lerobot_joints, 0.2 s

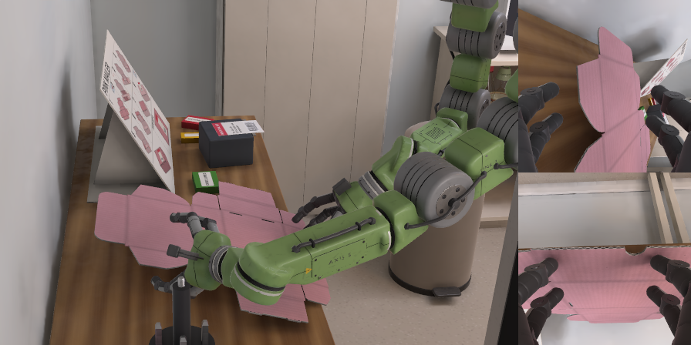R joints -49 -36 25 105 -17 -76 -12, 408 -35 22, 74 0 -67, 0 100 1, 94, tips 18 -55 147, 18 55 147, -18 55 147, -18 -55 147. L joints 18 19 36 27 98 -91 81, 681 153 118, 47 -82 -34, -31 -51 80, 94, tips 18 55 147, 18 -55 147, -18 -54 147, -18 55 146. Torso joints 704. Base. Camera 726 1344 866, -14 -88 -45, -99 14 3
{"right_j1.pos": -49.0, "right_j2.pos": -35.5, "right_j3.pos": 24.8, "right_j4.pos": 105.5, "right_j5.pos": -17.1, "right_j6.pos": -75.8, "right_j7.pos": -12.0, "right_grip.pos": 75, "right_thumb_x.pos": 18.2, "right_thumb_y.pos": -55.4, "right_thumb_z.pos": 146.9, "right_index_x.pos": 18.4, "right_index_y.pos": 54.9, "right_index_z.pos": 146.5, "right_middle_x.pos": -18.4, "right_middle_y.pos": 54.7, "right_middle_z.pos": 146.7, "right_ring_x.pos": -18.4, "right_ring_y.pos": -54.8, "right_ring_z.pos": 146.7, "left_j1.pos": 18.3, "left_j2.pos": 18.6, "left_j3.pos": 36.3, "left_j4.pos": 26.9, "left_j5.pos": 98.3, "left_j6.pos": -91.1, "left_j7.pos": 81.4, "left_grip.pos": 74, "left_thumb_x.pos": 18.4, "left_thumb_y.pos": 55.0, "left_thumb_z.pos": 146.6, "left_index_x.pos": 18.4, "left_index_y.pos": -54.8, "left_index_z.pos": 147.1, "left_middle_x.pos": -18.4, "left_middle_y.pos": -54.5, "left_middle_z.pos": 147.0, "left_ring_x.pos": -18.4, "left_ring_y.pos": 54.7, "left_ring_z.pos": 146.4, "t1.pos": 704.3, "forward.pos": 0.0, "left.pos": 0.0, "turn_left.pos": 0.0}

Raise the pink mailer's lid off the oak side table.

{"right_j1.pos": -49.0, "right_j2.pos": -35.2, "right_j3.pos": 24.6, "right_j4.pos": 105.0, "right_j5.pos": -17.3, "right_j6.pos": -76.0, "right_j7.pos": -12.0, "right_grip.pos": 74, "right_thumb_x.pos": 18.8, "right_thumb_y.pos": -52.3, "right_thumb_z.pos": 146.4, "right_index_x.pos": 18.4, "right_index_y.pos": 53.4, "right_index_z.pos": 147.0, "right_middle_x.pos": -18.4, "right_middle_y.pos": 52.9, "right_middle_z.pos": 146.7, "right_ring_x.pos": -18.4, "right_ring_y.pos": -52.9, "right_ring_z.pos": 146.7, "left_j1.pos": 18.0, "left_j2.pos": 19.3, "left_j3.pos": 35.8, "left_j4.pos": 26.6, "left_j5.pos": 98.2, "left_j6.pos": -90.8, "left_j7.pos": 80.9, "left_grip.pos": 75, "left_thumb_x.pos": 18.4, "left_thumb_y.pos": 54.4, "left_thumb_z.pos": 147.2, "left_index_x.pos": 18.4, "left_index_y.pos": -55.1, "left_index_z.pos": 147.1, "left_middle_x.pos": -18.4, "left_middle_y.pos": -54.4, "left_middle_z.pos": 146.9, "left_ring_x.pos": -18.4, "left_ring_y.pos": 54.8, "left_ring_z.pos": 146.5, "t1.pos": 704.2, "forward.pos": 0.0, "left.pos": 0.1, "turn_left.pos": 0.0}
